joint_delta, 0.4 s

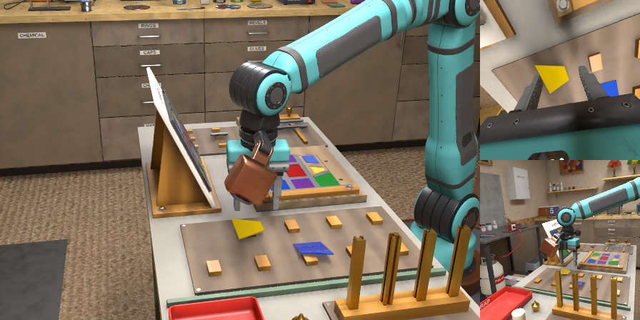R joints -10 9 98 0 73 -57, 728 121 43, 0 0 -100, -92 39 0, 62. Camera 1216 969 571, -43 -80 -41, -89 46 1

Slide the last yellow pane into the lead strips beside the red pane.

R494524484500493441500
